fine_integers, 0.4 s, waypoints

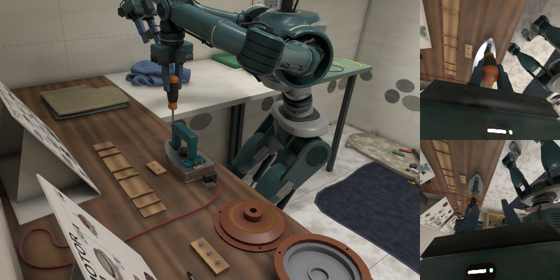R 475 9 316, -33 44 -83, -60 -78 -17, 50. L 424 203 225, 0 0 -100, -88 -47 0, 28. Base. Camera 494 1134 558, -17 -86 -48, -98 17 4
47484,930,31576,-25983,8180,6693,5004,42391,20259,22529,26917,-16157,-1,2845,0,0,0

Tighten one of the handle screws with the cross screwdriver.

47497,915,31541,-25980,8189,6689,5004,42573,20190,22480,31264,-3568,15,797,-4,17,3
